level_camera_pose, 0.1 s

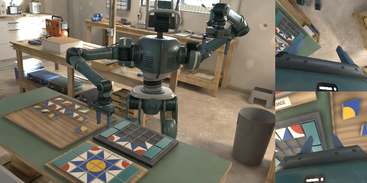R -130 685 1238, 0 100 0, -83 1 56, 57. L 415 292 1354, 0 100 -1, 100 0 5, 110. Base. Camera 750, 3 37 93, 100 -7 0
R468671560500600500417501556057 L604573588500600499600500505110 B500500500

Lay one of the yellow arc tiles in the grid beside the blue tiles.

R452671568501600500417500556057
